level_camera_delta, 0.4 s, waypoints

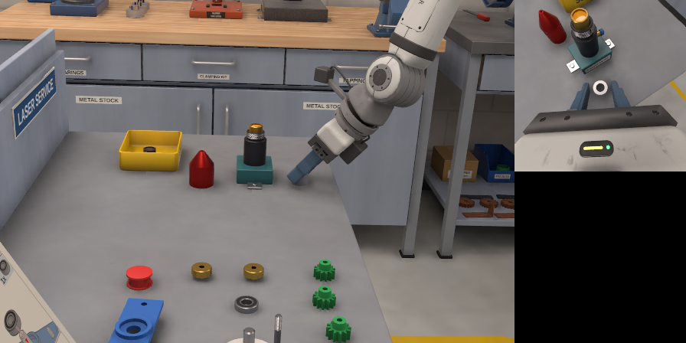R 90 430 1104, -56 78 29, 45 -1 89, 40. Camera 453, 1 37 93, 100 -4 0

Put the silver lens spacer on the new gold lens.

R501503500500500500483
